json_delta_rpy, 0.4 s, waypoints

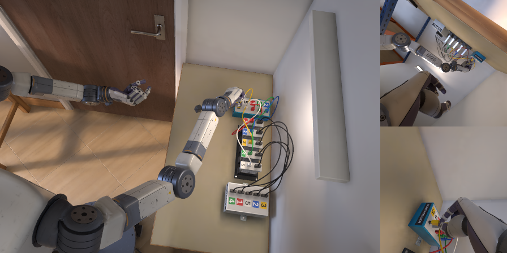R 753 -504 892, 18 -63 -76, 98 17 10, 0, tips 15 43 124, 16 53 125, 7 45 65, -10 42 58, -22 41 53. L 634 -123 1006, 81 -54 23, 55 83 4, 10, tips 15 -29 124, 15 -64 125, 6 -44 74, -10 -40 66, -21 -40 59. Base. Camera 100 -453 2000, 39 10 -91, 33 -94 4

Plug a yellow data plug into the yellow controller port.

{"right": {"position": {"x": -0.2, "y": -0.5, "z": -4.4}, "thumb": {"thumb_x": 0.3, "thumb_y": 5.6, "thumb_z": -1.9}, "index": {"index_x": 0.5, "index_y": -5.3, "index_z": -1.9}, "middle": {"middle_x": 0.0, "middle_y": 0.0, "middle_z": 0.1}, "ring": {"ring_x": -0.1, "ring_y": 0.0, "ring_z": -0.1}, "little": {"little_x": 0.3, "little_y": 0.0, "little_z": 0.2}}, "left": {"position": {"x": 0.4, "y": -0.1, "z": -0.4}, "thumb": {"thumb_x": -0.2, "thumb_y": -1.2, "thumb_z": 0.0}, "index": {"index_x": -0.2, "index_y": 0.4, "index_z": -0.1}, "middle": {"middle_x": -0.2, "middle_y": 0.6, "middle_z": -0.7}, "ring": {"ring_x": -0.1, "ring_y": 0.1, "ring_z": 0.0}, "little": {"little_x": -0.4, "little_y": 0.0, "little_z": -0.7}}, "base": {"forward": 0.1, "left": 0.0, "turn_left": 0.0}}
